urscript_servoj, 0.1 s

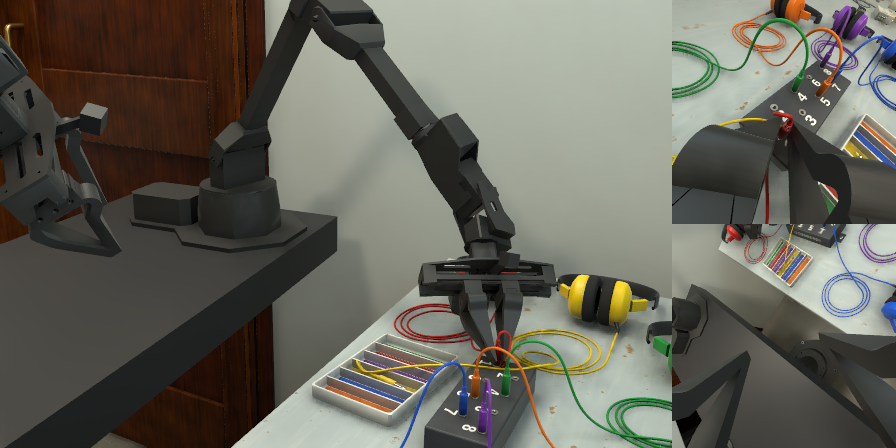R joints 60 -5 107 14 44 -170, 254 -71 233, 14 56 -81, 70 -64 -32, 66. L joints 17 33 101 83 37 65, 536 198 44, 32 -72 -61, -91 -42 1, 7. Camera 654 -511 416, -38 87 -31, 92 40 0
servoj([1.0449, -0.0790, 1.8663, 0.2360, 0.7667, -2.9642]) # right
rq_move(0) # right
servoj([0.2971, 0.5801, 1.7647, 1.4491, 0.6418, 1.1313]) # left
rq_move(229) # left

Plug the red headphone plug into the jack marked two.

servoj([0.2824, 0.5887, 1.7348, 1.3940, 0.6974, 1.1459]) # left
rq_move(255) # left
